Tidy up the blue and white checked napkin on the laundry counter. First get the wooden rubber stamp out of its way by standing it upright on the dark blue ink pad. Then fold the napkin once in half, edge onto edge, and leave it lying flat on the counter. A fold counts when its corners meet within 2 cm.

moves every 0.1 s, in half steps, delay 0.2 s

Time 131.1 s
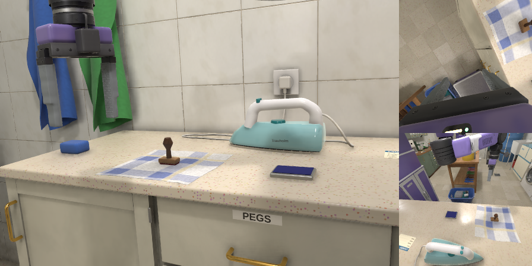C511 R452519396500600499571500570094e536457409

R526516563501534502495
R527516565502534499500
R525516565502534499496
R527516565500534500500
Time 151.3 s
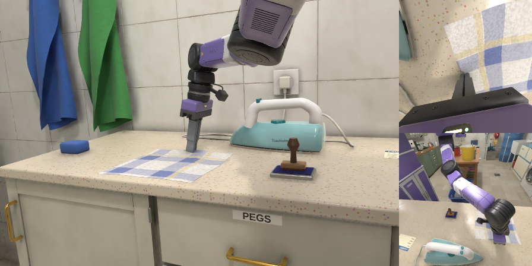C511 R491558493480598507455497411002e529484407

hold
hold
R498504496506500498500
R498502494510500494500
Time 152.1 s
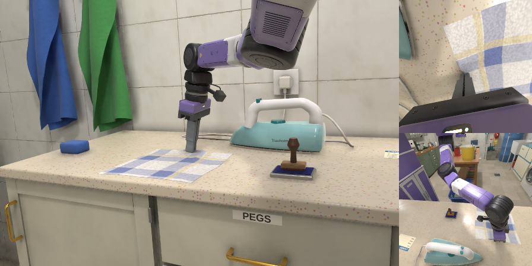C511 R491558493484598513455505411002e535486406

R498494494514500492500
R500492496514500492500
R498490496517500493500
R498490496517500493500
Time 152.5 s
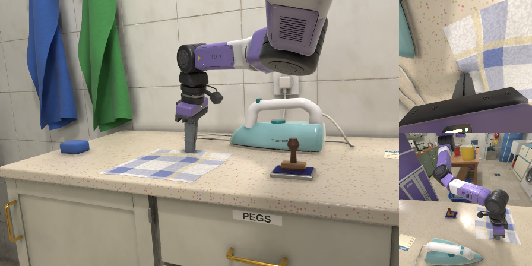C511 R490557492490596526455519412002e544490403

R498492496514500492500
R498492496514500492500
R498492496515500494500
R498492494515500494500
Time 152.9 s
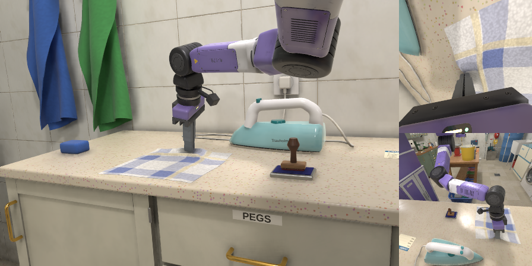C511 R490556492495593535457530415002e547491401

R498492494516500491500
R496492491516500491500
R495490487514500492500
R493490483514500492500
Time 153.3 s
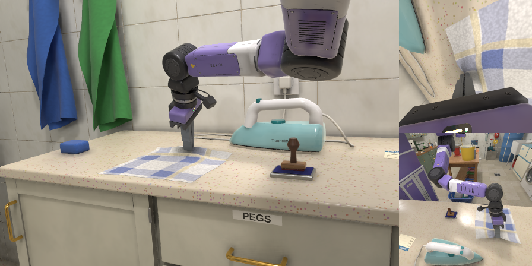C511 R490555491500589546459542419002e550492400

R492490482514500492500
R491492480515500494500
R490494482517500493500
R490496480516500491500
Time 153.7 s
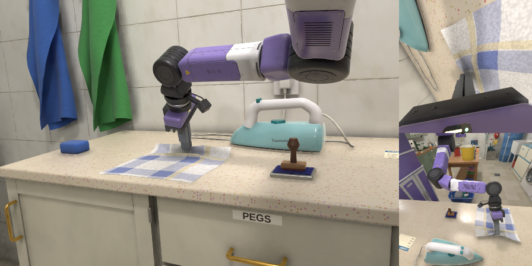C511 R488553488505583555462553424002e553494398

R489498479514502492500
R489502479515502494500
R491504478516500491500
R490502476514500492500e497498503
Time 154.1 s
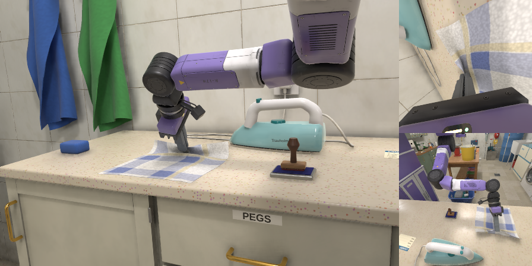C511 R486553484510576564465563431002e553496397

R485500469509500496500e498482510
R480498463e496472512
R479496459494500502500e497466514
R479496455485500506500
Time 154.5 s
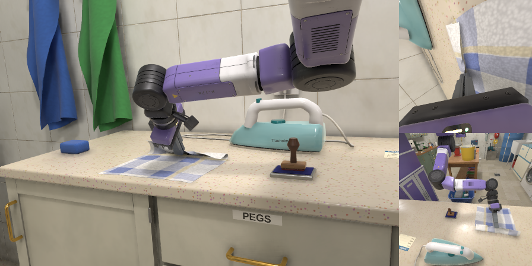C511 R483554477513568572468571438002e552494398

R478494453482500508500
R477494449480500510500
R472496444482500510500
R470496439485500506500
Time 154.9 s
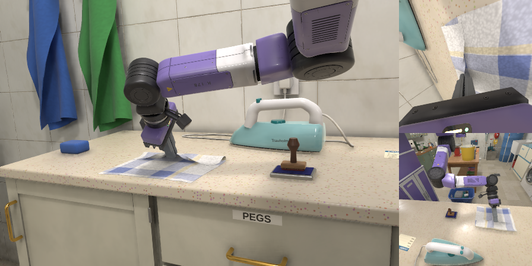C511 R479554469510575566465565432002e552492399

R467496438485500506500
R469498437486500508500
R468500435486500508500
R469502437485500506500
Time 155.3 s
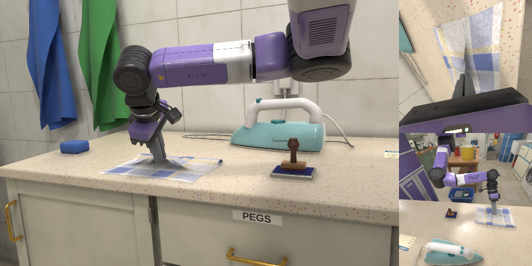C511 R472553456505583556462554425002e551493399

R472508444485500506500
R479510455486500508500
R487506473
R496500491496500502500
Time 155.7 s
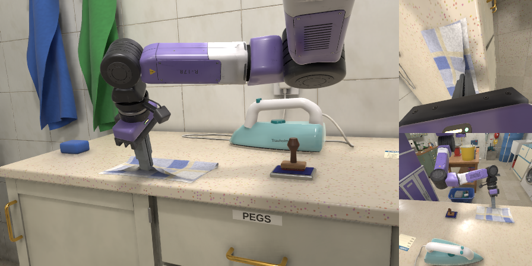C511 R466554443501588547459543420002e549496399

hold
hold
hold
R499496498500500500510
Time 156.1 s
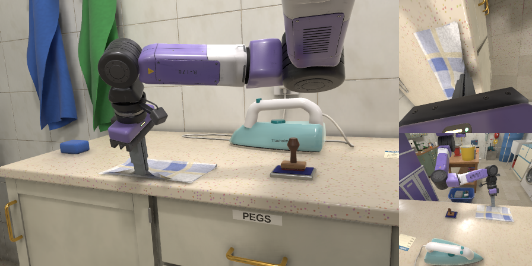C511 R464556439499590543458539418002e549497398

R499496498500500500516
R499496498
R501494497500500500513
R501492497
R500490496
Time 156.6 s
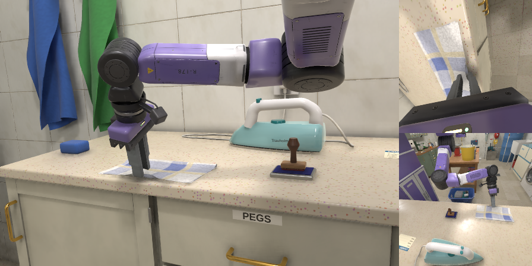C511 R464555439499590543458539418020e549497398

R500478489
R502464484500500500516
R503446486494500500500
R503432492487502499522
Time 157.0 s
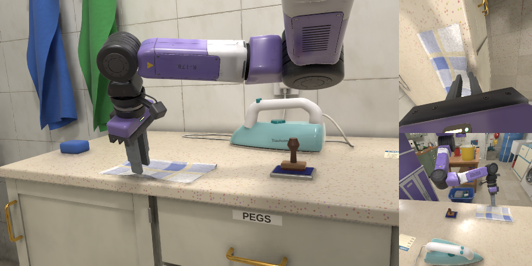C511 R464552438499590543458539418030e549496399

R504432505478502499500
R507436517473502498523e489448520
R507436523470504500500e492422523
R506436524470504500522e490418522
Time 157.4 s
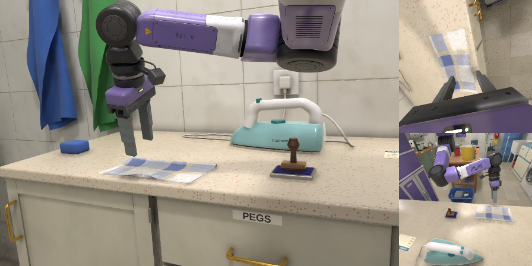C511 R465538438500595532457528414069e548489402

R507436523470502500500e481434517
R506440519472502501510e478438514
R504452516478502500500e480446510
R502466510487502501500e490456506
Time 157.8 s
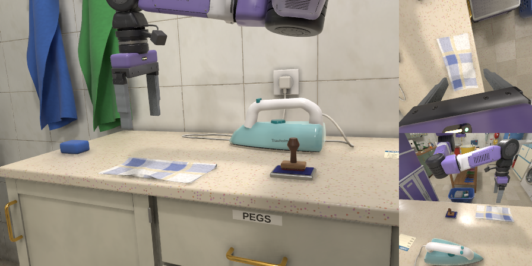C511 R466523443500600506455506411110e544469407

R502482504494502500500
hold
hold
hold
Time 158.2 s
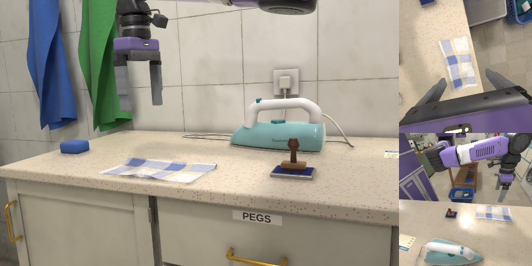C511 R467519445500600500454500411110e542464408

hold
hold
hold
hold
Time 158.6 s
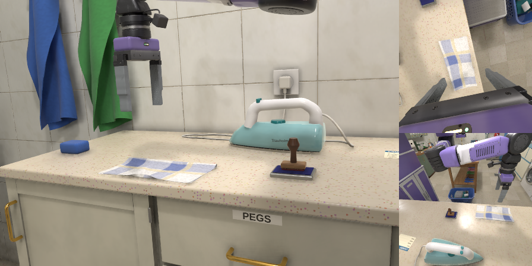C511 R467519445500600500454500411110e542463408

hold
hold
hold
hold
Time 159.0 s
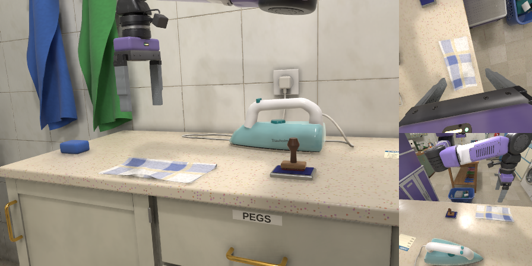C511 R467519445500600500454500411110e542464408

done
